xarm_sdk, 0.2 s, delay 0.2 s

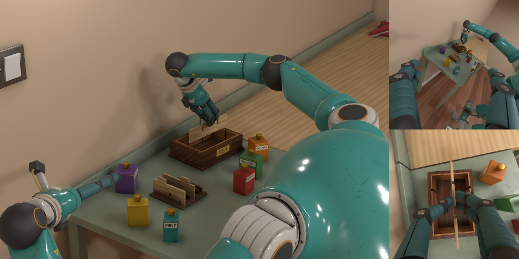R 626 -482 120, -14 -49 -86, -98 19 5, 0, tips 0 -8 145, 12 8 147, -12 7 146. L 431 283 301, 37 -89 -27, -81 -45 38, 126, tips 0 75 145, 12 -74 147, -12 -74 147. Base. Camera -337 1046 918, 50 -76 -42, -83 -56 1
right.set_servo_cartesian([625.6, -482.0, 119.8, 176.9, -30.8, -99.4])
right.set_gripper_position(0)
right.move_thumb(0.0, -7.7, 144.9)
right.move_index(11.5, 7.7, 146.5)
right.move_middle(-11.5, 7.5, 146.3)
left.set_servo_cartesian([430.9, 282.6, 300.6, 125.5, -62.0, -9.8])
left.set_gripper_position(850)
left.move_thumb(0.0, 75.2, 145.4)
left.move_index(11.5, -74.1, 146.5)
left.move_middle(-11.5, -74.1, 146.5)
base.move(0.0, 0.0, 0.0)

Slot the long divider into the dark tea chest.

right.set_servo_cartesian([625.8, -482.2, 108.4, 175.9, -30.9, -98.5])
right.move_thumb(0.0, 22.4, 125.8)
right.move_index(11.5, -18.3, 131.5)
right.move_middle(-11.5, -18.4, 131.5)
left.set_servo_cartesian([430.9, 282.7, 300.5, 125.5, -62.0, -9.8])
